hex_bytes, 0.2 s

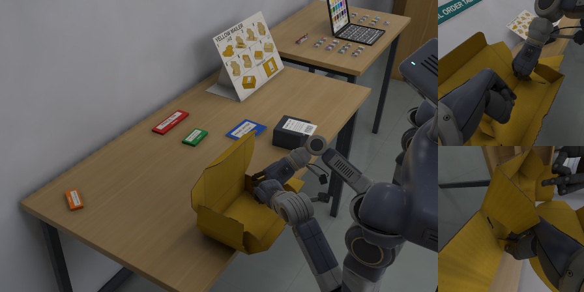R 139 1007 1217, -59 71 37, -53 0 -85, 0, tips 14 37 125, 21 50 126, 4 51 126, -13 51 122, -28 50 110. L 153 938 1066, -11 92 38, 29 40 -87, 0, tips 21 -44 80, 17 -47 124, 6 -44 75, -10 -40 66, -22 -39 59. Base. Camera 1040, 0 57 82, 100 -1 0

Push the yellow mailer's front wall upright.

800800800800800800FFF80080080080080080080080080080080080080080080092384F7928FD88A94BFFF800800800800800800800800800800800800800800800800800800
